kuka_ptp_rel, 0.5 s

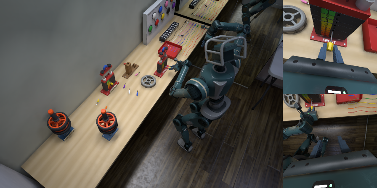R joints 142 64 -99 126 -60 95 39, 328 -225 384, 25 11 -96, 42 -91 1, 50. L joints 35 -4 -60 97 -17 -104 -112, 488 -25 93, 71 20 -68, 27 -96 0, 21. Torso joints 371. Base. Camera -333 1086 1521, 44 -39 -81, -67 -74 -1

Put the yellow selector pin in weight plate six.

L: PTP_REL {A1 1.03, A2 0.17, A3 0.99, A4 -1.54, A5 0.94, A6 1.35, A7 -0.47}
L: GRIP(0.4)
